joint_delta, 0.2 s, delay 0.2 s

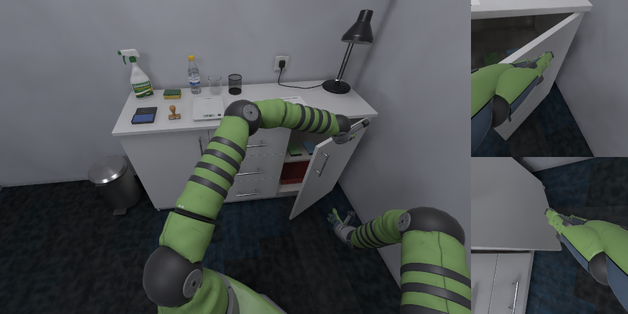R joints -16 81 -18 88 -47 -33 128, 682 65 522, 9 92 -38, 67 -34 -66, 32, tips 63 122 85, 27 162 112, 4 174 118. L joints 9 60 35 73 -75 35 103, 843 35 809, 12 -64 -76, -80 -51 30, 31, tips 62 -122 85, 27 -163 112, 4 -174 119. Torso joints 332. Camera 38 51 1447, 55 43 -71, 62 -79 0

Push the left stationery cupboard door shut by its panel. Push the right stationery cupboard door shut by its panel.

R501499500501499499500499i500499501m500500500 L473619511328550525444501t500500500i501501500m500500500
